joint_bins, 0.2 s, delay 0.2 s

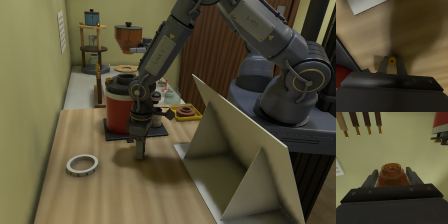R joints 18 45 -11 100 -67 -69 20, 620 -246 262, 82 57 0, -57 82 0, 79. L joints -10 59 -18 95 -10 28 5, 492 191 16, 0 0 -100, 8 100 0, 23. Torso joints 535. Base. Camera 406 836 470, 1 -91 -42, -100 -5 7

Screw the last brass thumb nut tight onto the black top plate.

128 128 128 128 128 128 128 180 124 116 127 131 128 137 128 44 128 128 128 128
